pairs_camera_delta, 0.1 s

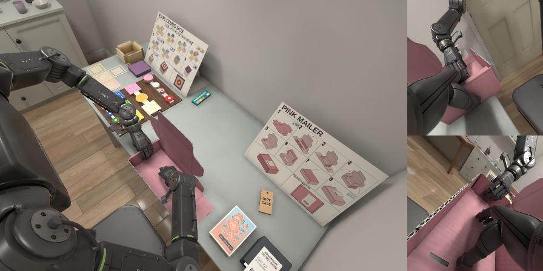R -152 197 882, -7 54 84, -63 -67 38, 81, tips 13 -9 103, 18 89 104, 4 89 106, -10 90 102, -23 87 86. L -276 88 931, -8 74 67, -68 -53 51, 9, tips 13 -38 103, 17 -59 104, 3 -60 104, -10 -60 102, -23 -61 92. Base. Camera 858, 5 -57 -82

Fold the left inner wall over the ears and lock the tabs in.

R: position x=+0 y=+5 z=+5 rotation rx=-0.2 ry=+0.0 rz=+0.2 thumb thumb_x=+0 thumb_y=+3 thumb_z=+1 index index_x=+0 index_y=-1 index_z=+0 middle middle_x=-2 middle_y=+3 middle_z=+0 little little_x=+0 little_y=+1 little_z=+0 | L: position x=+3 y=+0 z=-2 rotation rx=-0.4 ry=+0.0 rz=-0.4 grip=-9 thumb thumb_x=+5 thumb_y=-29 thumb_z=-20 index index_x=+0 index_y=+14 index_z=-4 middle middle_x=+0 middle_y=+3 middle_z=-1 ring ring_x=+0 ring_y=+2 ring_z=+0 little little_x=+0 little_y=+0 little_z=+0 | base forward=+0 left=+0 turn_left=+0.0
